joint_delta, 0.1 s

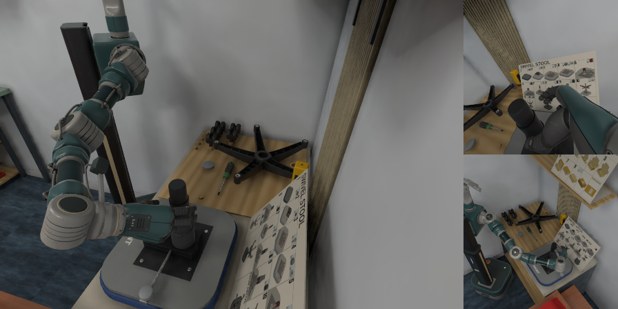R joints 116 127 -89 42 125 -95 -23, 77 -708 977, 50 64 -59, 78 -62 -1, 81, tips 15 -2 124, 24 95 126, 6 95 126, -10 40 66, -21 39 59. Torso joints 664. Base. Camera 32 -1149 1429, 33 75 -57, 92 -39 2

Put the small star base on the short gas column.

R449549555672487563605501t500499500i500500500m500500500r500500500l500500500 B500500500
